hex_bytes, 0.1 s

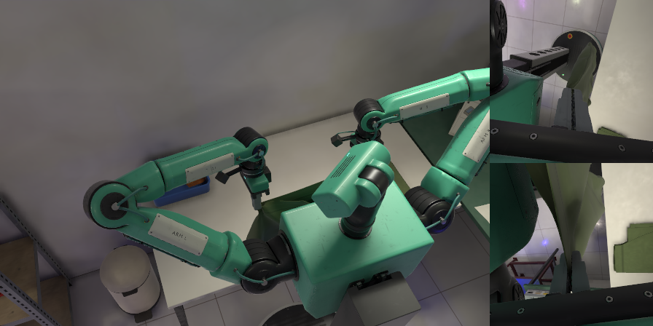R 349 1084 762, 10 96 -25, -32 27 91, 3. L 24 1071 650, 8 96 -26, -32 28 91, 2. Base. Camera 1650, -1 80 60, 100 1 0

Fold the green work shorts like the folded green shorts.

80478582F8538047FFFA980778C82C84D8097F9FFF800800800
